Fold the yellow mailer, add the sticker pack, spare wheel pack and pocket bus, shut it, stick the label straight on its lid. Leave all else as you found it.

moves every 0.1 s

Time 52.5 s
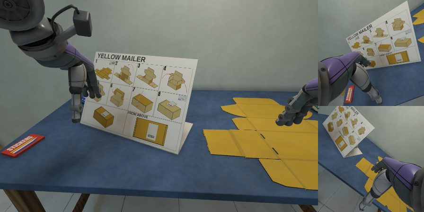C527 R560538299500600500497500600096t515488623i521606624m504606625r487607622e613492219 L458536329501600500503500400096t515512623i521394624m504394625r487393622e398519272 E498527

hold
R500499500 L500499500
R500495499e500496500 L500495499e502501502
R500489499e500490499 L500489499e504499503
R500485500e500485499 L500485500e504495502
R500482500e500481499 L500482500e504491501
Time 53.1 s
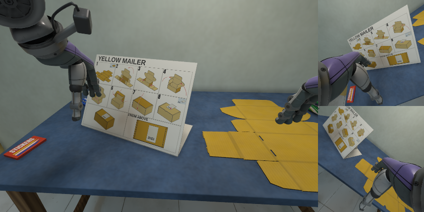C527 R560537300500600500497500600096t515488623i521606624m504606625r487607622e613492219 L458536330501600500503500400096t515512623i521394624m504394625r487393622e399522274 E498527

R500479500e499478498 L500478500e505487501
R500474500501500500500e498477497 L500474500e506485501
R500478500e499479498 L500478500e505486501
R500479500e499478499 L500479500501500500500e504485500
R500478500e498477499 L501478500e503483499
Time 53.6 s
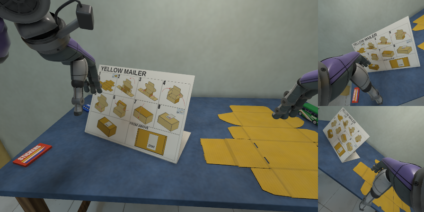C527 R560536302500600501497499600096t515488623i521606624m504606625r487607622e612490221 L458534332501600500503500400096t515512623i521394624m504394625r487393622e402524277 E498527

R500480500e499479499 L501481499e503483499
R500480500e499479499 L500480500e503483499
R500479500e499478498 L499479501e504483500
R500478500e498478498 L500478500e504483500
R500480500e499480499 L500480499e503483500
